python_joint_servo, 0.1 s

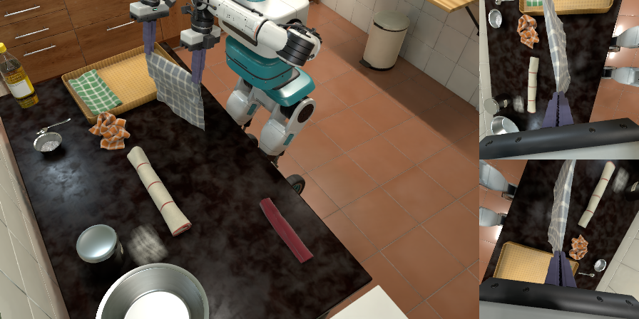R joints 117 31 -83 98 -76 100 -30, 461 -112 1068, 24 3 -97, 96 16 24, 2. L joints 126 33 -91 105 111 -98 -8, 423 122 1068, 23 4 -97, -96 -16 -24, 2. Torso joints 276. Base. Camera 974 1015 1897, -41 -50 -77, -77 63 0
right.servo_j([2.039, 0.549, -1.455, 1.713, -1.327, 1.742, -0.527])
right.gripper.move(0.002)
left.servo_j([2.203, 0.569, -1.597, 1.832, 1.932, -1.704, -0.138])
left.gripper.move(0.002)
torso.move(0.276)
base.move(0.000, 0.000, 0.000)

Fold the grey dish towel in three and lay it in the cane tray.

right.gripper.move(0.000)
left.servo_j([2.203, 0.569, -1.597, 1.832, 1.932, -1.703, -0.137])
left.gripper.move(0.000)
